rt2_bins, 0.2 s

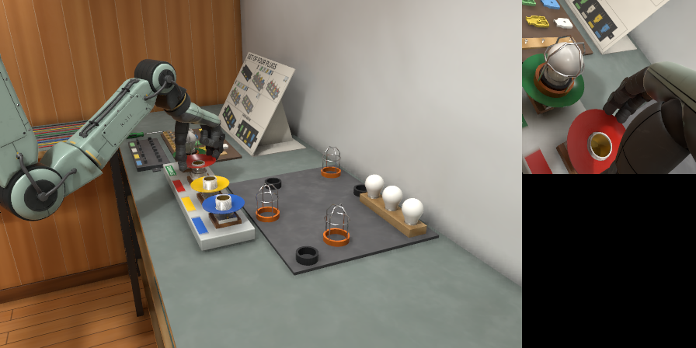R 439 329 100, 0 0 -100, 76 65 0, 84, tips 19 1 149, 31 104 150, 8 105 150, -14 51 68. Base. Camera 419 -762 512, 15 91 -39, 98 -17 -3

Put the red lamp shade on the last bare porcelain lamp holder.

0 128 128 124 128 128 128 102 128 128 128 128 128 128 128 128 128 128 128 128 128 128 128
